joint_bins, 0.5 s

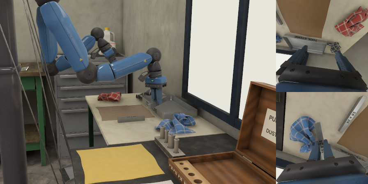R joints -3 19 90 -1 -103 -33, 570 -190 916, 11 -1 -99, -59 81 -7, 16. L joints -10 -6 138 -5 -103 7, 449 171 1028, 50 0 -87, 0 100 0, 94. Torso joints 736. Base. Camera 80 -1522 1289, 27 93 -23, 96 -28 1

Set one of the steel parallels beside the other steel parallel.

116 100 151 128 119 207 0 128 128 128 128 128 128 255 128 128 128 128
